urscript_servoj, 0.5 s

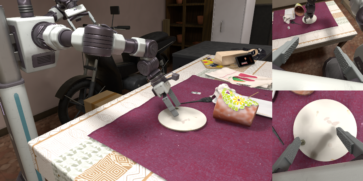R joints 46 95 -61 100 -62 -31 -31, 367 -684 41, 23 -50 -84, -84 -54 9, 104. L joints 103 22 -52 134 -61 13 -72, 300 -114 372, -7 -80 -59, -93 27 -26, 104. Torso joints 615. Camera -321 -1197 487, 61 69 -39, 73 -68 -5
servoj([0.7969, 1.6507, -1.0677, 1.7526, -1.0906, -0.5448, -0.5324]) # right
rq_move(0) # right
servoj([1.7938, 0.3817, -0.9099, 2.3301, -1.0701, 0.2200, -1.2489]) # left
rq_move(0) # left
set_torso([0.615])

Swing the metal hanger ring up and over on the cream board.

servoj([0.7899, 1.6548, -1.0765, 1.7494, -1.0740, -0.5425, -0.5383]) # right
servoj([1.7941, 0.3797, -0.9110, 2.3284, -1.0706, 0.2192, -1.2495]) # left
